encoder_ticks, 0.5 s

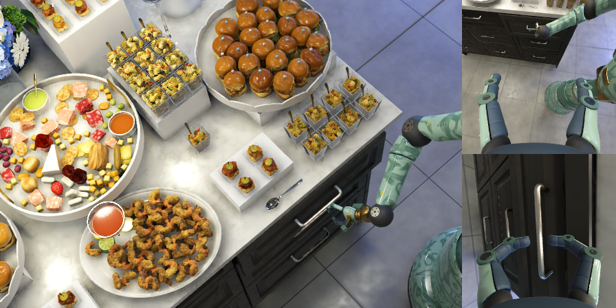R joints 16 45 -39 89 -13 -76 119, 400 -379 121, 45 -70 -55, 0 -62 78, 18, tips 0 -15 83, 0 14 83. L joints 54 52 -16 135 -72 86 -100, 285 92 475, 14 -74 -66, -99 -12 -7, 83, tips 0 50 96, 0 -49 97. Torso joints 455. Camera 889 126 1974, -19 -41 -89, -76 63 -13
2231,2558,1608,3058,1895,1180,3401,18,0,-15,83,0,14,83,2661,2642,1866,3582,1229,3029,910,83,0,50,96,0,-49,97,455

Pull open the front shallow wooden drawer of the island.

2305,2498,1595,2813,1850,1339,3411,11,0,-11,84,0,10,85,2661,2642,1866,3582,1230,3028,910,83,0,50,96,0,-49,97,455
